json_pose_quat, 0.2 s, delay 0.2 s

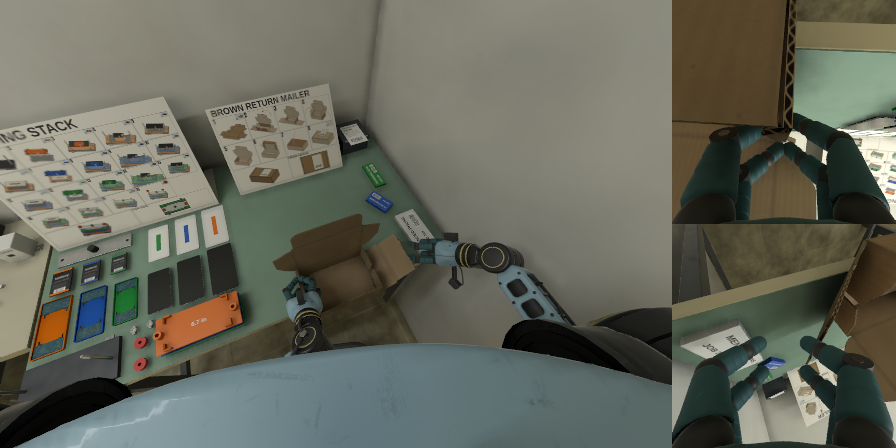R 387 -287 935, 51 45 -73, -24 89 38, 34, tips 19 -26 131, 19 24 131, -19 25 131, -19 -25 131. L 327 67 912, 77 16 -61, -25 97 -5, 5, tips 18 10 131, 19 -11 130, -19 -6 130, -19 6 130. Base. Head -7 59. Camera 117 -10 1579, 51 -6 -86, -12 -99 0
{"right": {"position": [0.387, -0.287, 0.935], "rotation": [0.291, -0.059, 0.928, 0.224], "gripper": 0.034, "thumb": [0.019, -0.026, 0.131], "index": [0.019, 0.024, 0.131], "middle": [-0.019, 0.025, 0.131], "ring": [-0.019, -0.025, 0.131]}, "left": {"position": [0.327, 0.067, 0.912], "rotation": [0.439, -0.123, 0.890, 0.030], "gripper": 0.005, "thumb": [0.018, 0.010, 0.131], "index": [0.019, -0.011, 0.130], "middle": [-0.019, -0.006, 0.130], "ring": [-0.019, 0.006, 0.130]}, "base": [0.000, 0.000, 0.000], "head": [-0.119, 1.030]}

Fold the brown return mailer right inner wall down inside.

{"right": {"position": [0.381, -0.231, 0.955], "rotation": [0.213, -0.025, 0.906, 0.365], "gripper": 0.035, "thumb": [0.019, -0.025, 0.131], "index": [0.019, 0.026, 0.131], "middle": [-0.019, 0.025, 0.130]}, "left": {"position": [0.327, 0.067, 0.911], "rotation": [0.438, -0.124, 0.890, 0.029], "gripper": 0.000, "thumb": [0.018, 0.002, 0.128], "index": [0.018, -0.002, 0.126], "middle": [-0.019, 0.002, 0.126], "ring": [-0.019, -0.002, 0.126]}}
